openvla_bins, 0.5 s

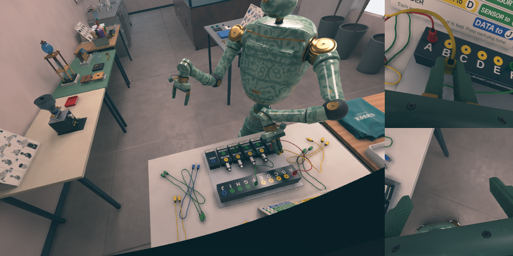R -82 -182 1107, -18 85 50, -69 -47 55, 110. L 470 128 928, 34 94 -4, -93 33 -14, 14. Base. Camera 985, -13 -67 -73

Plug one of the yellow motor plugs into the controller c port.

128 128 128 128 128 128 255 106 168 137 99 140 128 0 128 128 128
